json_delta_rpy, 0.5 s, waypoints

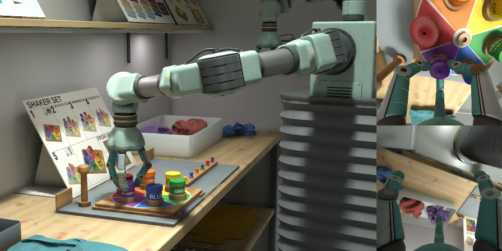R 408 -325 306, 0 0 -100, 0 100 0, 142, tips 0 -82 147, 71 41 147, -71 41 147. L 445 534 71, 0 0 -100, -61 -79 0, 34, tips 0 26 145, 18 -15 144, -23 -11 145. Base. Camera -368 1641 447, 49 -86 -16, -87 -50 0

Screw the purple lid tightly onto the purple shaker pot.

{"right": {"position": {"x": 0.5, "y": 0.3, "z": -0.2}, "rotation": {"roll": 0.0, "pitch": 0.1, "yaw": 0.0}}, "left": {"position": {"x": 0.6, "y": 0.1, "z": -0.7}, "rotation": {"roll": 0.0, "pitch": 0.1, "yaw": 1.8}, "grip": 0.28, "thumb": {"thumb_x": 0.0, "thumb_y": 4.3, "thumb_z": 0.6}, "index": {"index_x": 3.0, "index_y": -1.6, "index_z": 0.7}, "middle": {"middle_x": -3.4, "middle_y": -1.4, "middle_z": 0.8}}, "base": {"forward": -0.2, "left": -0.1, "turn_left": 0.0}}
